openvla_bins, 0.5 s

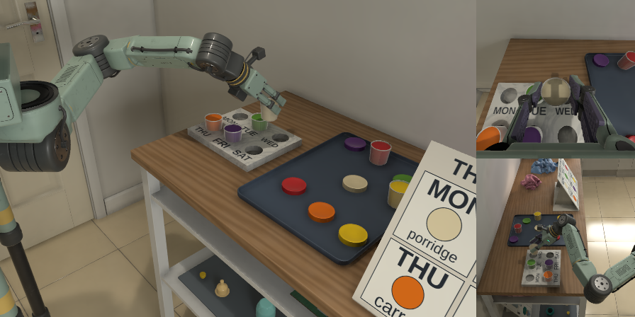R 81 -150 1166, 54 32 77, 66 40 -63, 48. Base. Camera 629, 0 -84 -54

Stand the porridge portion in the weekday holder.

78 93 194 129 97 108 91 128 128 128
